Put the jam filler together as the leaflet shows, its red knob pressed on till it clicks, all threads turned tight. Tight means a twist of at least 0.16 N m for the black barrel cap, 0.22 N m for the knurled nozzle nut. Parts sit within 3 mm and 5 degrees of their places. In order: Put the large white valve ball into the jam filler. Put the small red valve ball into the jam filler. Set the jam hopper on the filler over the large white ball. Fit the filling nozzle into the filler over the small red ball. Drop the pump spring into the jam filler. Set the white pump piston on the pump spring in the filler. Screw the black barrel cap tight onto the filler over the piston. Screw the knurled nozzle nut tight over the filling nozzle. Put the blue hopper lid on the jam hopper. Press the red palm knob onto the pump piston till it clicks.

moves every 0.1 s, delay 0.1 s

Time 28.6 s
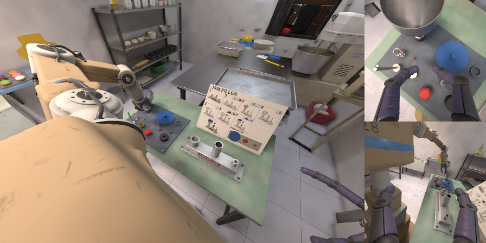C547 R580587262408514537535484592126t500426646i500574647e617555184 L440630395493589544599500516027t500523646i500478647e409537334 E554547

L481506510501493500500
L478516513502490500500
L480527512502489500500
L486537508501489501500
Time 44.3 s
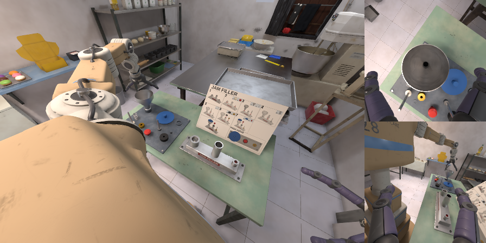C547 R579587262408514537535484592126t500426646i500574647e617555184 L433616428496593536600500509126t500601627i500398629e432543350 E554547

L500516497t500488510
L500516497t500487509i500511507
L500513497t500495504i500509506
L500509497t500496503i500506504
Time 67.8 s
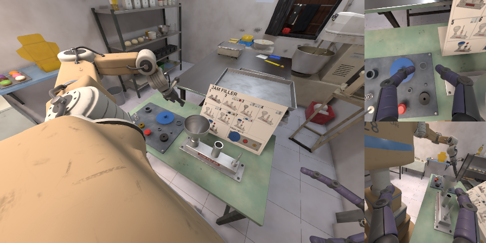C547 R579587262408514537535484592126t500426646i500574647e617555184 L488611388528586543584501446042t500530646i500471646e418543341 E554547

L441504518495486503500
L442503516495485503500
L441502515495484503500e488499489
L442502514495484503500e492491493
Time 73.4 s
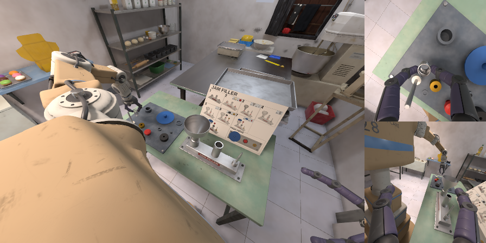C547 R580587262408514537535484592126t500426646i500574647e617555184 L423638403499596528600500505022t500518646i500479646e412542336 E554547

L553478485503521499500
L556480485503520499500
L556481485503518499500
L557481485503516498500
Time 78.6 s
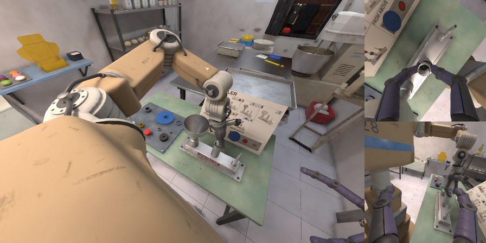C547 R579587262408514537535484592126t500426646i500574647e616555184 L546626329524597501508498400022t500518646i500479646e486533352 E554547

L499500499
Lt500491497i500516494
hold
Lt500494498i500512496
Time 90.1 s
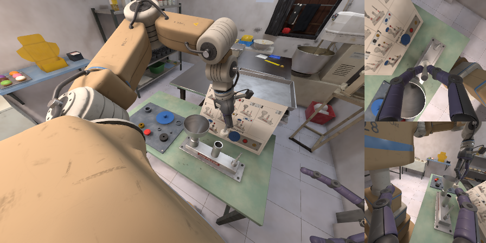C547 R579587262408514537535484592126t500426646i500574647e616555184 L547599330532595499500499400004t500511645i500490646e477520352 E554547

L497527498500501500500
L498513498
L499503499
hold
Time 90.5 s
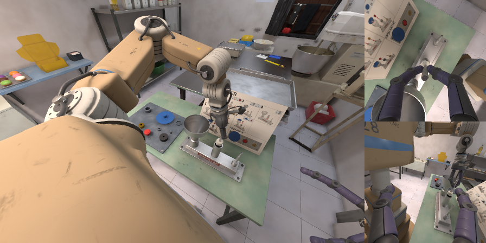C547 R579587262408514537535484592126t500426646i500574647e616555184 L546609330531595499498499400004t500511645i500490646e478525352 E554547

hold
hold
hold
hold
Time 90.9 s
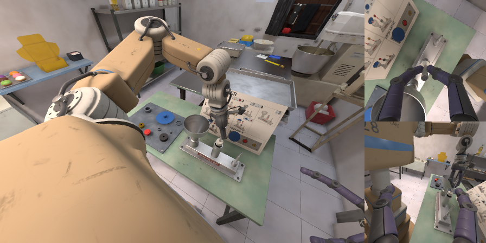C547 R579587262408514537535484592126t500426646i500574647e616555184 L546609330531595499498499400004t500511645i500490646e478525353 E554547

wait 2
L499500499501500501500
L498502499502501501500
L498506499
L499509499
L499511499
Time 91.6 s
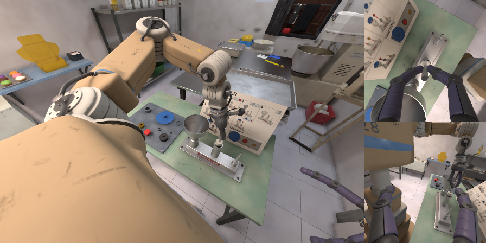C547 R579587262408514537535484592126t500426646i500574647e616555184 L546612330530595500497501400004t500511645i500490646e479527353 E554547

L499511499
L499512499
L499512499
L499512499
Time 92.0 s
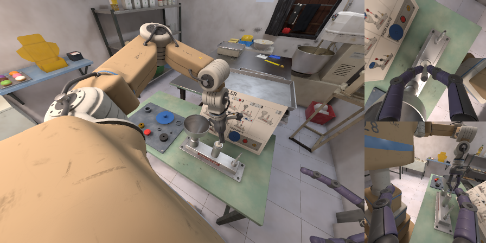C547 R579587262408514537535484592126t500426646i500574647e616555184 L546618330530595500498501400004t500511645i500490646e480530353 E554547

L499512499
L499511499
L499509499
L499505499
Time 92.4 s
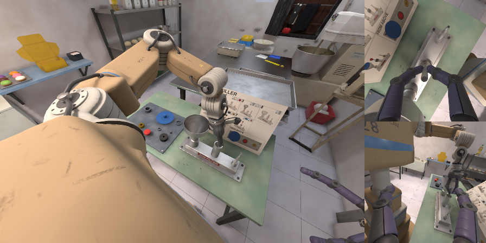C547 R579587262408514537535484592126t500426646i500574647e616555184 L546623330530595500498501400004t500511645i500490646e481534353 E554547

hold
hold
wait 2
Lt500494498i500509497
L499499499500499500500t500499500i500501500
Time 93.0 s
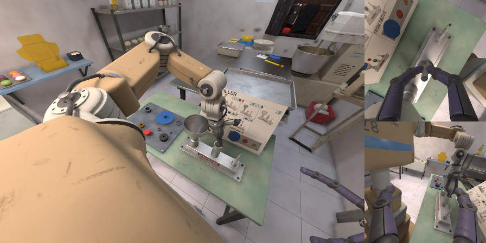C547 R579587262408514537535484592126t500426646i500574647e616555184 L546624330530595500498501400004t500511645i500490646e481534353 E554547

Lt500502500i500498500
L499497499t500504500i500496500
L499487500t500511500i500489500
L499474501500498499500t500524500i500476500
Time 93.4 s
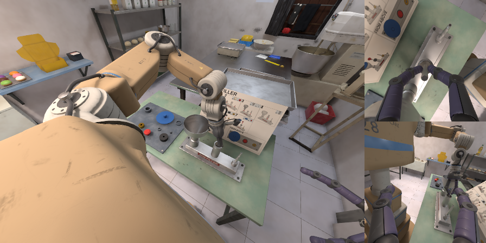C547 R579587262408514537535484592126t500426646i500574647e616555184 L546622330530595500498501400014t500516646i500485646e481533353 E554547

L497460505500492496500t500528500i500472500
L495451511499486493500t500521500i500478500
L490452520498480491500e467480502
L485459528498476489500
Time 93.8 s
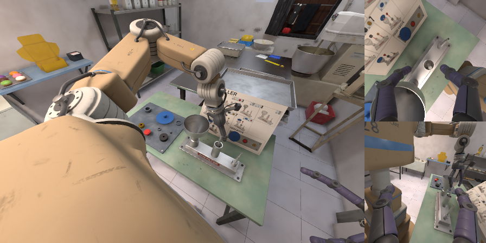C547 R579587262408514537535484592126t500426646i500574647e616555184 L544603336539592506518498402067t500543646i500459646e470524354 E554547

L480474536497474487500
L475491542496474487500
L471505547495472486500
L467514548493471486500
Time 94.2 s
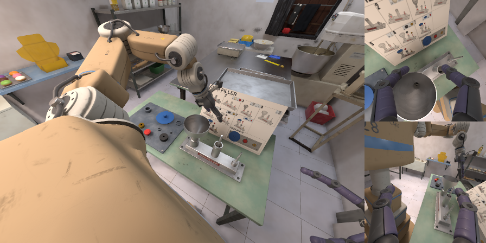C547 R579587262408514537535484592126t500426646i500574647e616555184 L534598354552584518554485417069t500543646i500457646e446530354 E554547

L459517545489469487500
L453515537486467489500
L447512526483465493500
L443510515480464498500
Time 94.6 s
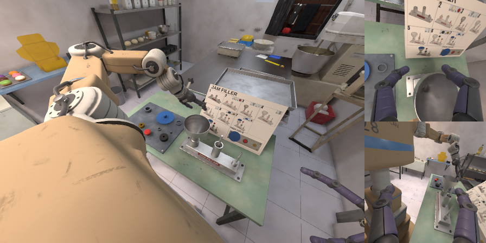C547 R579587262408514537535484592126t500426646i500574647e617555184 L514605370553580528582461458069t500543646i500457646e423541345 E554547

L443511504479463502500
L443513497478461505500
L449521492478461507500
L455529489479461508500e502502500
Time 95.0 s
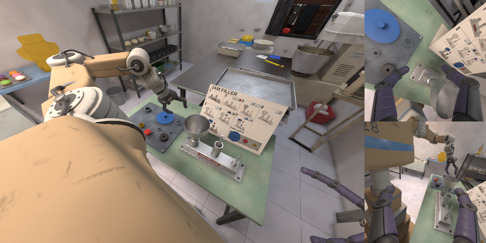C547 R579587263408514537535484592126t500426646i500574647e617555185 L490612371534591525589461522069t500543646i500457646e415543339 E554547

L463536488480460509500e510501507
L472538488482460509500
L478541487484458509500
L483541488486459508500
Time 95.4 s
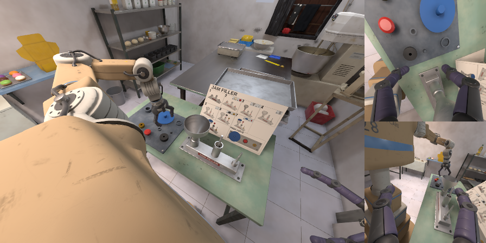C547 R579587263408514537535484592126t500426646i500574647e617555184 L476630365511599511561485578069t500543646i500457646e420543343 E554547

L488540490488460507500
L492536493492466505500
L495532495496478503500
L498524497499491501500
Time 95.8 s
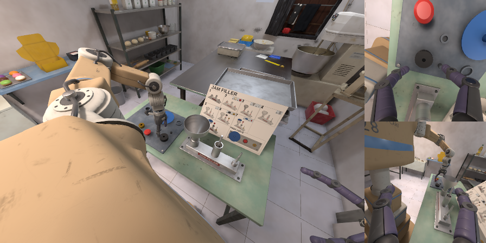C547 R579587262408514537535484592126t500426646i500574647e617555184 L471647362500600500517500598069t500543646i500457646e430544349 E554547

L499512497
L500503498
hold
hold
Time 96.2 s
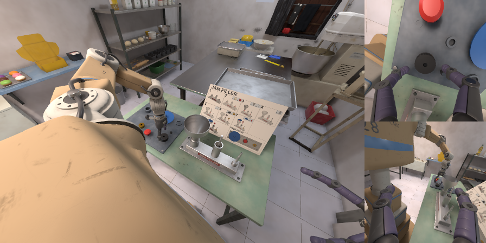C547 R579587262408514537535484592126t500426646i500574647e617555184 L471651362500600500516500599069t500543646i500457646e432545350 E554547

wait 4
L501498499
hold
hold
hold
L499508498
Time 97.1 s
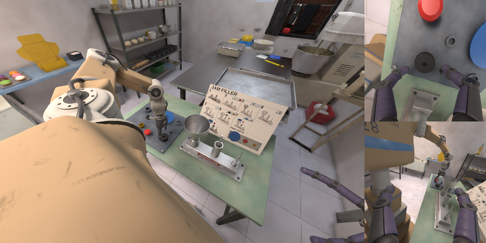C547 R579587262408514537535484592126t500426646i500574647e617555184 L472651362500600500516500599069t500543646i500457646e432545350 E554547

L499517498
L500518498
L500515498
L499508499500500499500
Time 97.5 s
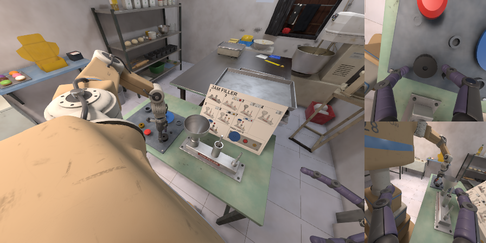C547 R579587262408514537535484592126t500426646i500574647e617555184 L472658361499600500516500599069t500543646i500457646e436548351 E554547

hold
L500498499500500500500
hold
L500498499
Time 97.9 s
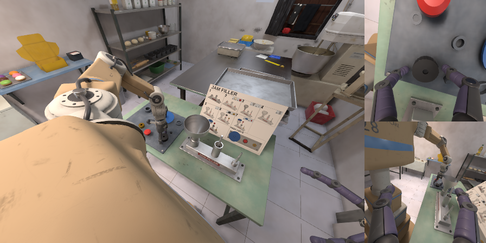C547 R579587262408514537535484592126t500426646i500574647e617555184 L472659361500600500516500599069t500543646i500457646e436548351 E554547

Lt500495500i500505500
hold
Lt500495500i500505500
Lt500495500i500505500
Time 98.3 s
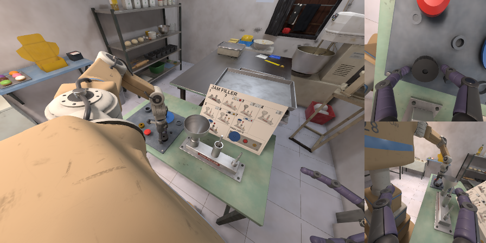C547 R579587262408514537535484592126t500426646i500574647e617555184 L471659362500600500516500599062t500539646i500461646e436548351 E554547

Lt500495500i500505500
Lt500495500i500505500
Lt500495500i500505500
Lt500499500i500505500
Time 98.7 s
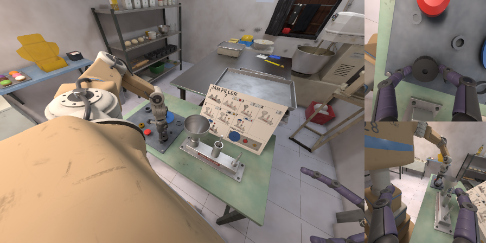C547 R579587262408514537535484592126t500426646i500574647e617555184 L471659362500600500516500599051t500534646i500466647e436548351 E554547

Lt500493499i500511498
Lt500484496i500523494
Lt500476493i500532489
Lt500477493
Lt500477493i500533489
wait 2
L501486499501499499500
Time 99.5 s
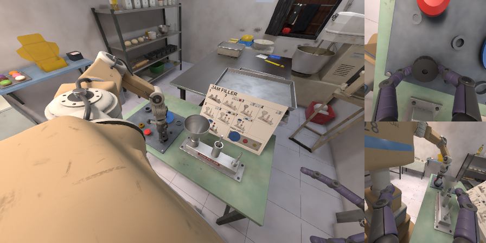C547 R579587262408514537535484592126t500426646i500574647e617555184 L471659362500600500516500599048t500532646i500468646e436548351 E554547

L502472499502497498500
L505458499505493494500
L508449501508489490500
L512442502509487483500
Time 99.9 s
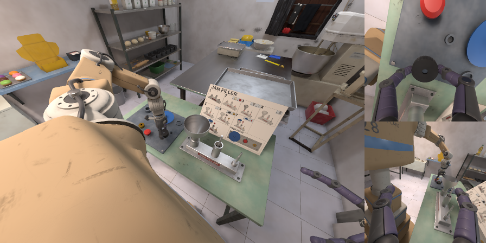C547 R579587262408514537535484592126t500426646i500574647e617555184 L474643362509599507506492600048t500532646i500468646e423544345 E554547

L516440503508489478500
L521440503504493475500
L525443504500498475500
L532446506495502477500
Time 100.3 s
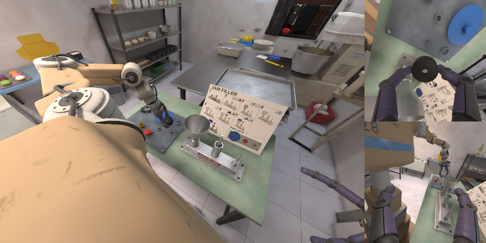C547 R579587263408514537535484592126t500426646i500574647e617555185 L484618365540590517490486599048t500532646i500468646e407544332 E554547

L538452507491506481500
L548464508488509486500
L556475506486510493500
L561482498486506503500
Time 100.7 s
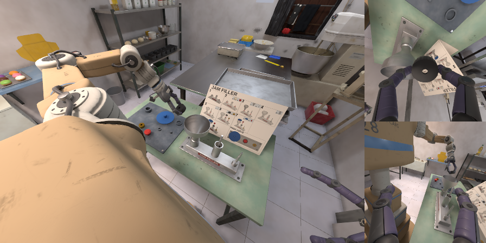C547 R580587263408514537535484592126t500426646i500574647e617555185 L505602368559581496501504600048t500532646i500468646e417541341 E554547

L559487487487500512500
L553488471492491519500e574478529
L549490456497483525500e584468519
L541493448501479526500e588460506
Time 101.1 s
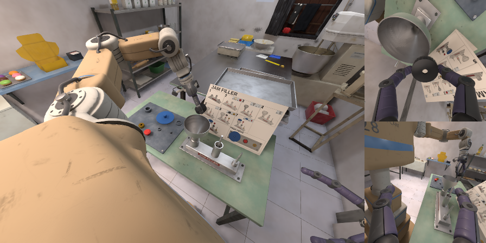C547 R579587262408514537535484592126t500426646i500574647e617555184 L528598357536593489486517598047t500532646i500468646e449531354 E554547

L537496446503477524500e593455490
L532498450503479521500e588458476
L529500454502482517500e578466467
L522505464501488511500e558480469
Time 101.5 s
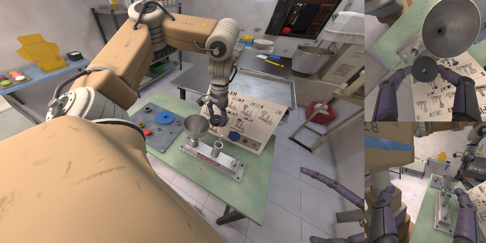C547 R579587262408514537535484592126t500426646i500574647e616555184 L541598337507600500453504588047t500532646i500468646e485514347 E554547

L516511474500492507500e541494477
L508518486e524507490
L502520494499499500500
L499513498
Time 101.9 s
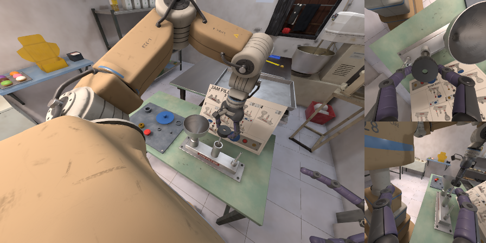C547 R579588262408514537535484592126t500426646i500574647e616555184 L546605330500600500447500585047t500532646i500468646e497515342 E554547

L498504499500500500500
hold
hold
hold
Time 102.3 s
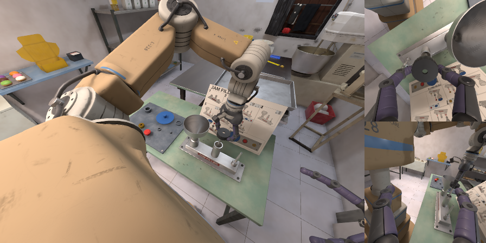C547 R579588262408514537535484592126t500426646i500574647e616555184 L546607329500600500447500585047t500532646i500468646e497515342 E554547

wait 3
L498499500
hold
L498499500
hold
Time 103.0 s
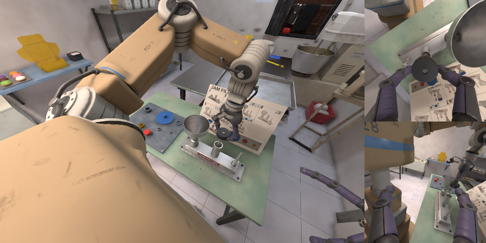C547 R579588262408514537535484592126t500426646i500574647e616555184 L546607330500600500447500585047t500532646i500468646e497516342 E554547

hold
L499501500
L499503500500499500500
L499506499
L498509499
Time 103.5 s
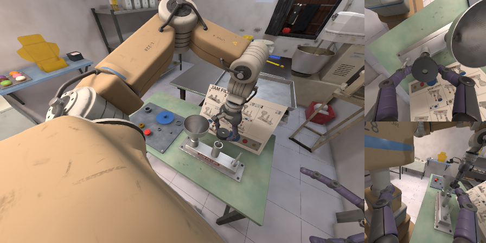C547 R579588262408514537535484592126t500426646i500574647e616555184 L546608330500600500446500584047t500532646i500468646e497517342 E554547

L498510499
L499510500
L499511500
L499511499
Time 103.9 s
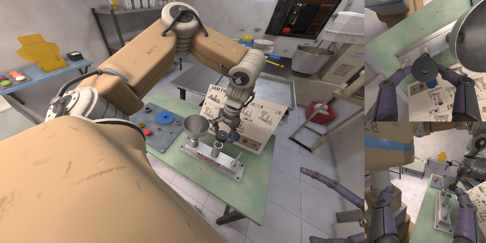C547 R579588262408514537535484592126t500426646i500574647e616555184 L546613330500600500446500584047t500532646i500468646e498520343 E554547

L499511499
L498511499
L499511499
L499511499
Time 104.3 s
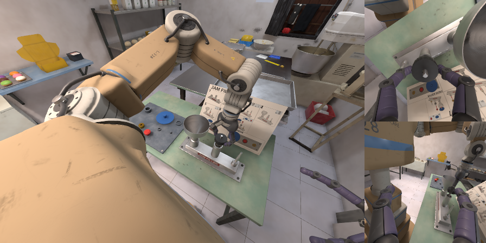C547 R579588262408514537535484592126t500426646i500574647e616555184 L546619330500600500446500584047t500532646i500468646e500524343 E554547

L499511500
L499511500
L498511499
L498511499
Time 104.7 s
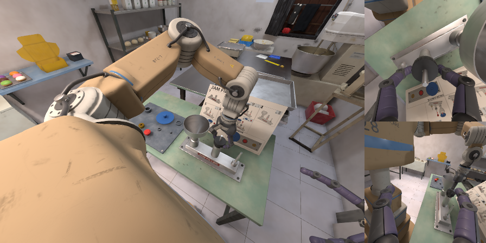C547 R579588262408514537535484592126t500426646i500574647e616555184 L546624330500600500446500584047t500532646i500468646e501527343 E554547

L499511499
L499509499
L499505499
hold
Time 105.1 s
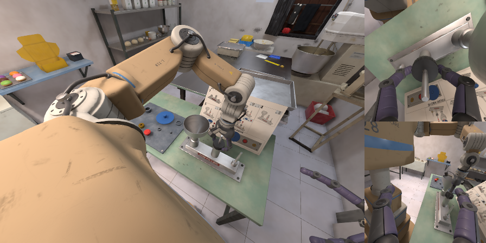C547 R579588262408514537535484592126t500426646i500574647e616555184 L546629330500600500446500584047t500532646i500468646e501530343 E554547

hold
L499499499500515499500e503497497
L499499499500531500500
L499500499500544500500
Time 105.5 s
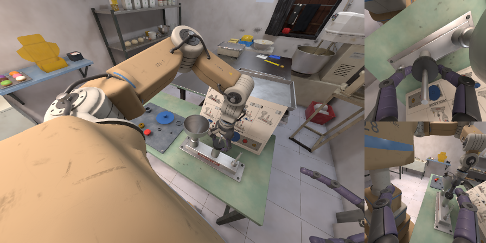C547 R579587262408514537535484592126t500426646i500574647e616555184 L546629330500600500460500591047t500532646i500468646e502529343 E554547

L499500499500553500500
L499499499500557500500e504500497
L499499499500559500500e502503499
L499500499500560499500e502503499
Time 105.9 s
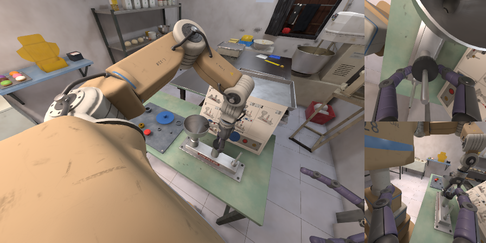C547 R579587262408514537535484592126t500426646i500574647e616555184 L546629330500600500536500593047t500532646i500468646e502527342 E554547

L499499499500559499500e502503499
L499499499500559500500
L499500499500558500500e503501498
L499499498500559500500e501503500
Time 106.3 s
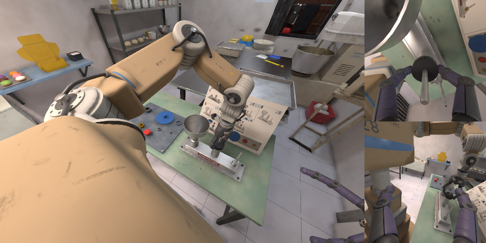C547 R579587262408514537535484592126t500426646i500574647e616555184 L546629330500600500595500531047t500532646i500468646e503527342 E554547

L499499498500558500500
L499500499500558499500e502502499
L499499499500559499500
L498499499500559500500e501504500
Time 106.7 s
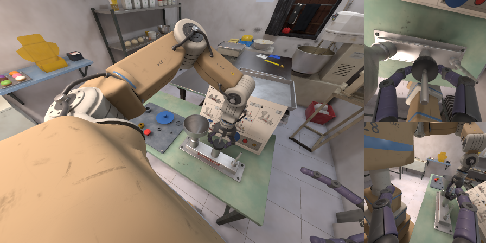C547 R579587262408514537535484592126t500426646i500574647e616555184 L546629330500600500585500447047t500532646i500468646e503527341 E554547

L499499499500558500500
L498499499500558500500e501503500
L498499499500557500500
L498499499500551500500
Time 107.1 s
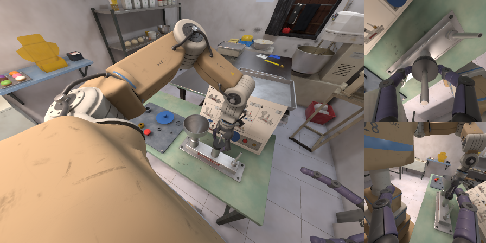C547 R579587262408514537535484592126t500426646i500574647e616555184 L546629330500600500514500401047t500532646i500468646e503527341 E554547

L498499499500543500500
L499499499500524500500
hold
hold
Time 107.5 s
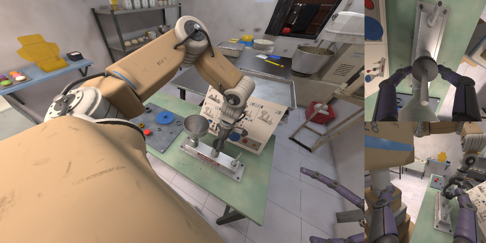C547 R579587262408514537535484592126t500426646i500574647e616555184 L546629330500600501464501407047t500532645i500468646e504525340 E554547

Lt500483496i500526493
Lt500494499i500509499
L499501499t500501500i500499500
L500503499500497500500t500503500i500497500
L500502499500486500500t500505500i500496500
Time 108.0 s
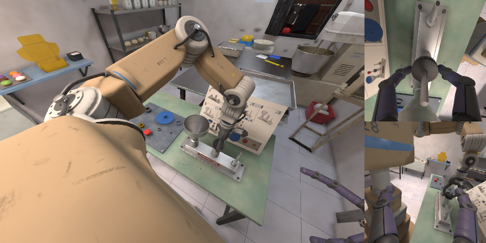C547 R579587262408514537535484592126t500426646i500574647e616555184 L546630330500600501466500406052t500534646i500465646e504526340 E554547

L500500499500473500500t500509500i500493500
L499499500500459500500t500507500i500493500
L499499500500449499500i500496500
L498499500500446499500
